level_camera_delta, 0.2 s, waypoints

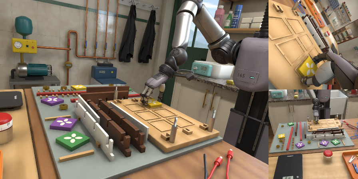R 95 214 667, -4 99 11, -83 3 -56, 52, tips 15 7 105, 18 72 105, 4 72 105, -9 34 55. Base. Camera 261, 3 25 97, 99 -12 0

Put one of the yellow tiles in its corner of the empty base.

R499502499498500500485t500509499i499495499m500496499r500500500
